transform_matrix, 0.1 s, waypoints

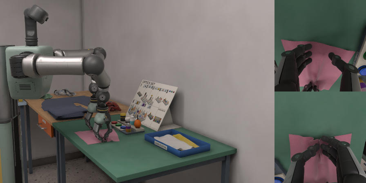R 435 -60 21, -1 0 -100, -93 -37 1, 0, tips 0 -10 144, 23 12 147, 0 8 144, -23 12 147. L 377 129 37, -1 0 -100, 92 39 -1, 46, tips 0 32 145, 23 -31 147, 0 -31 147, -23 -31 147. Base. Camera 546 -1745 566, 5 98 -17, 100 -5 0
right matrix: 0.367 -0.930 -0.015 0.435 -0.930 -0.367 -0.001 -0.060 -0.004 0.014 -1.000 0.021; gripper: 0.000; thumb: 0.000 -0.010 0.144; index: 0.023 0.012 0.147; middle: 0.000 0.008 0.144; ring: -0.023 0.012 0.147
left matrix: -0.386 0.922 -0.011 0.377 0.923 0.386 -0.003 0.129 0.002 -0.011 -1.000 0.037; gripper: 0.046; thumb: 0.000 0.032 0.145; index: 0.023 -0.031 0.147; middle: 0.000 -0.031 0.147; ring: -0.023 -0.031 0.147
base: 0.000 0.000 0.000

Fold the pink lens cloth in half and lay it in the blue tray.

right matrix: 0.364 -0.931 -0.018 0.436 -0.932 -0.364 -0.007 -0.059 0.000 0.019 -1.000 0.028; thumb: 0.000 -0.005 0.142; middle: 0.000 -0.003 0.139
left matrix: -0.385 0.923 -0.011 0.375 0.923 0.385 -0.003 0.128 0.002 -0.011 -1.000 0.038; gripper: 0.047; index: 0.023 -0.032 0.146; ring: -0.023 -0.030 0.147
